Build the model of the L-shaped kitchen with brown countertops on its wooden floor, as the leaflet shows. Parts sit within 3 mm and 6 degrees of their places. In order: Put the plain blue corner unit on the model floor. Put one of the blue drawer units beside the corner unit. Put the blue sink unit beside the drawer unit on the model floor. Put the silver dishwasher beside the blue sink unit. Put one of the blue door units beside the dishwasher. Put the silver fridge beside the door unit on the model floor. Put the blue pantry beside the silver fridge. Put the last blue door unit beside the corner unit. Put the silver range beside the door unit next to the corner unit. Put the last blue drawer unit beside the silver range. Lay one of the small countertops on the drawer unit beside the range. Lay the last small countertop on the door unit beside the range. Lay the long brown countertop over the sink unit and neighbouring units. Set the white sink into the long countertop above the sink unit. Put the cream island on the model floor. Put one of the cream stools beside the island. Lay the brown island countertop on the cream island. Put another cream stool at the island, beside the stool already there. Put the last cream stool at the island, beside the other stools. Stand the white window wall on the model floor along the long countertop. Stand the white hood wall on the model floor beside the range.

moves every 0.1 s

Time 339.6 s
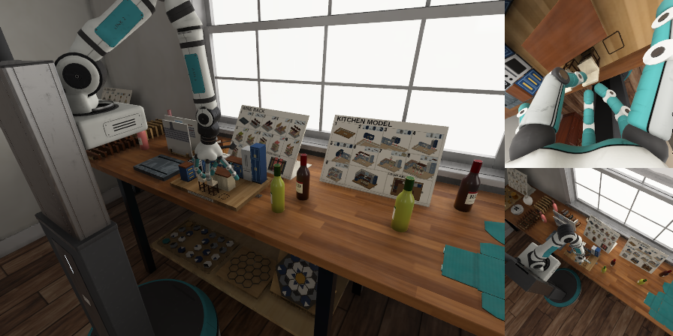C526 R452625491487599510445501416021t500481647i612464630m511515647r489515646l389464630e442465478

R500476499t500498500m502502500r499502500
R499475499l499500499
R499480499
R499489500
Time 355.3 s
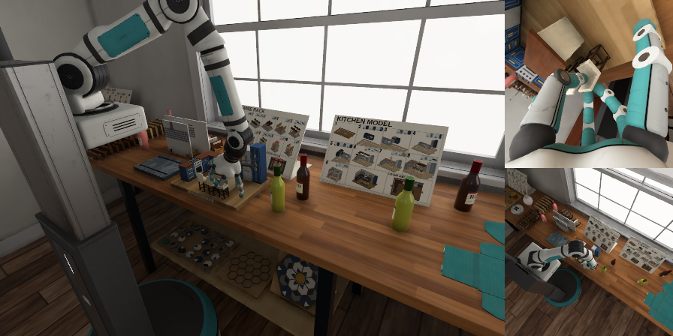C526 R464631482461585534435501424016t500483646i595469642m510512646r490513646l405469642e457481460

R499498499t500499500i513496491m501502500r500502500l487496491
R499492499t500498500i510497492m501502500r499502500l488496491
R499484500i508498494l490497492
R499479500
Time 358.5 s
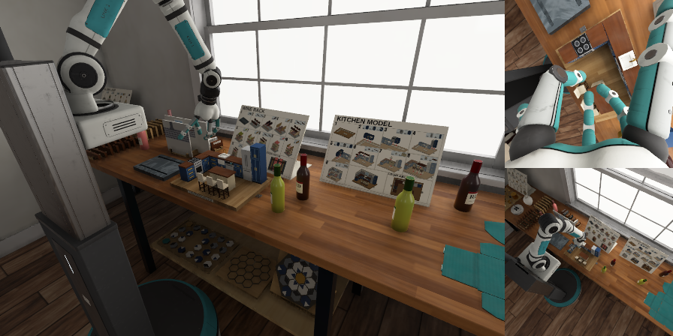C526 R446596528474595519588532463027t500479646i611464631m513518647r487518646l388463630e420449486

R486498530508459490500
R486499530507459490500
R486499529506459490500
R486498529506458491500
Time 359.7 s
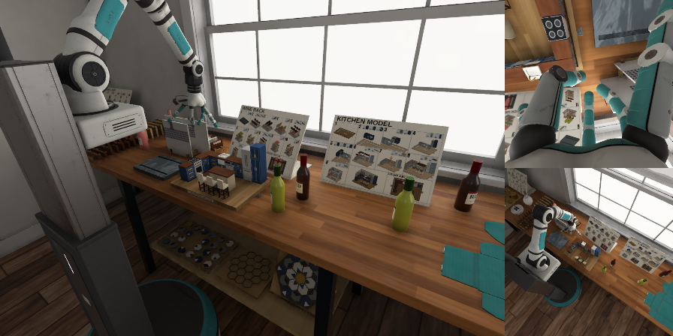C526 R428595566487599502504499600027t500479646i611464631m513518647r487518646l388463630e405454508

R486499527502457496500
R486498528501457497500
R486498529500457498500
R486499529500457499500
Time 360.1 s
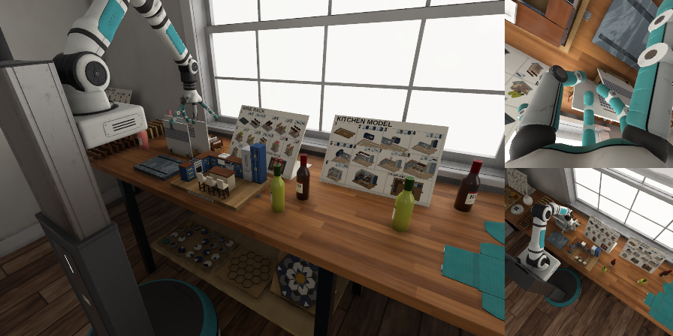C526 R423595579493600496443499582027t500479646i611464631m513518647r487518646l388463630e401459515

R485499529499458499500
R485498529499458499500
R484498530499457500500
R484499531498457501500
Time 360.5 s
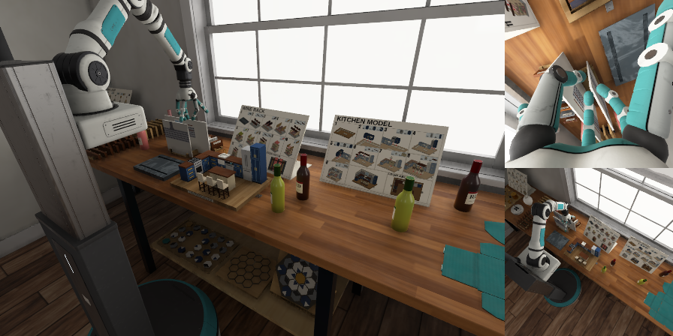C526 R416594592498600491405501532027t500479646i611464631m513518647r487518646l388463630e397466523

R484499532497457502500
R484499533497457502500
R482498534496458503500
R481498536496458503500
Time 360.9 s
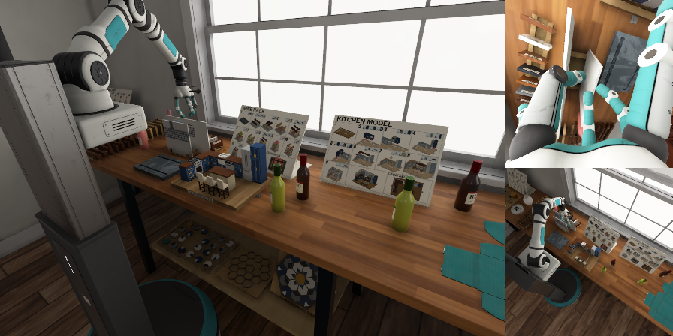C526 R409594607502599485405497469027t500479646i611464631m513518647r487518646l388463630e392477532

R482498536496461503500
R483499533496465504500
R486499528497472503500
R489499521498480502500
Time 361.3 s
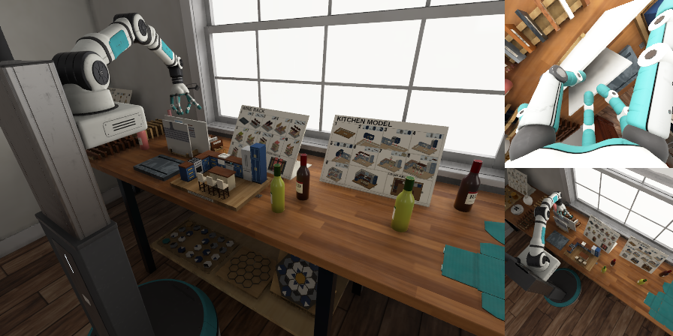C526 R402594622506598481433490426027t500479646i611464631m513518647r487518646l388463630e387493540

R493498511499489501500
R498499503
hold
hold
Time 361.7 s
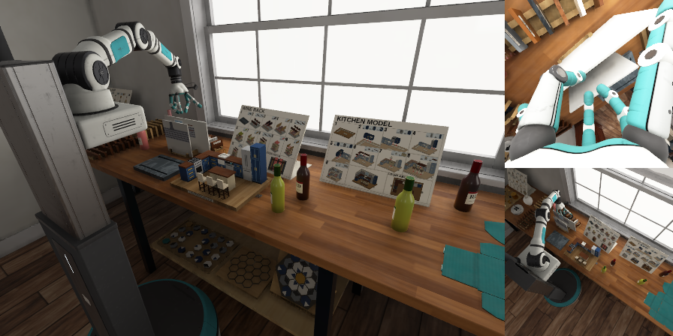C526 R400594625507598480441488420027t500479646i611464631m513518647r487518646l388463630e386498542

hold
hold
hold
R501498497
hold
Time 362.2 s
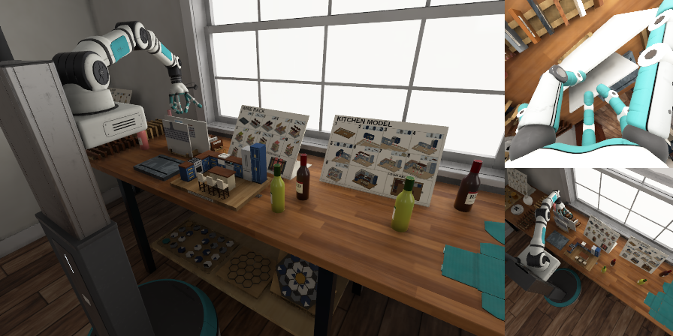C526 R400594625507598480441488420027t500479646i611464631m513518647r487518646l388463630e386498542

hold
hold
R501509498500499501500
R501519498
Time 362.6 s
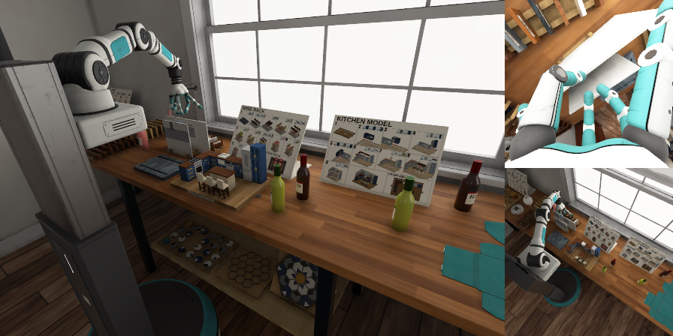C526 R401597625507598480442488420027t500479646i611464631m513518647r487518646l388463630e387499542

R500525498
R500524499t500501500m499499500r501499500
R500519498t500504500m497496500r503496500
R500512498
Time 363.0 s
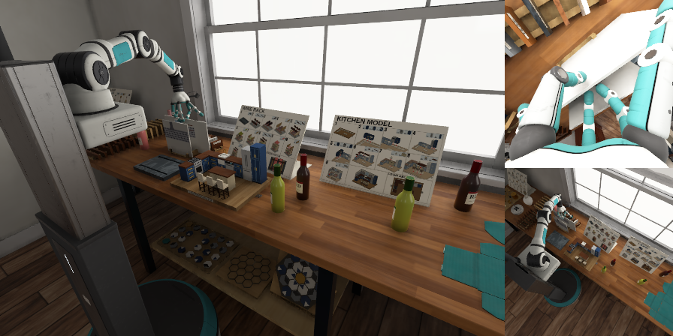C526 R401606625507598480442487420022t500481646i611464631m511516647r489516647l388463630e387505543

R500505498t500504500m497496500r503496500
Rt500504500m497496500r503496500
Rt500504500m497496500r503496500
Rt500504500m497495500r503496500
